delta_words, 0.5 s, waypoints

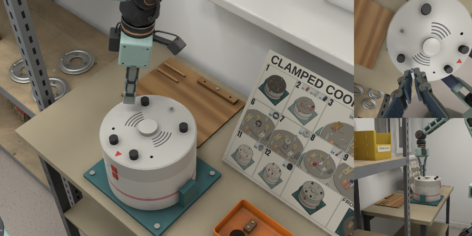R -117 799 769, -17 99 1, 1 1 -100, 8. Base. Camera 1754, -1 75 66, 100 2 0

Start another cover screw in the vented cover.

R left 39 down 12 near 56 tipnear 1 ccw 28 close 7 B500500500
